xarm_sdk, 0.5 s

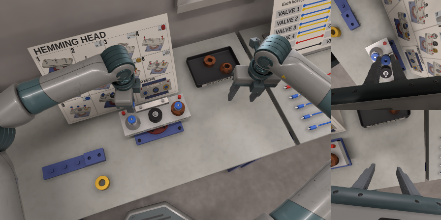R 525 -445 186, -1 1 -100, -27 -96 -1, 66. L 588 -63 185, 0 0 -100, 97 -22 0, 28. Base. Camera 233 -95 959, 37 -9 -93, -24 -97 0
right.set_servo_cartesian([524.8, -445.4, 185.8, -179.4, 0.5, -15.7])
right.set_gripper_position(435)
left.set_servo_cartesian([587.7, -62.8, 185.0, -179.9, -0.1, 77.1])
left.set_gripper_position(188)
base.move(0.0, 0.0, 0.0)

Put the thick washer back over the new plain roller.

right.set_servo_cartesian([518.5, -499.8, 184.0, -179.8, 0.2, -15.7])
left.set_servo_cartesian([557.1, -142.9, 166.3, -179.8, 0.2, 76.3])
left.set_gripper_position(148)
base.move(0.0, -0.1, 0.0)
